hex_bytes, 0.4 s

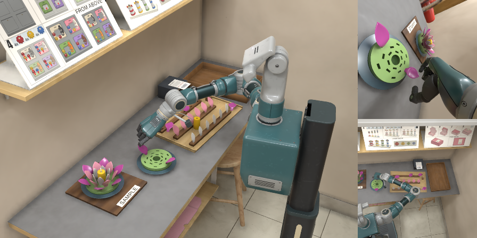R -140 1057 1404, -40 87 28, -57 0 -82, 28, tips 16 17 106, 16 76 108, 6 44 74, -10 40 66, -21 39 60. Base. Camera 1125, 0 56 83, 100 0 0

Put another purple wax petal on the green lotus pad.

7763D07FC8F4939A41B4B800800800800800800800800800800800800800800800800800800
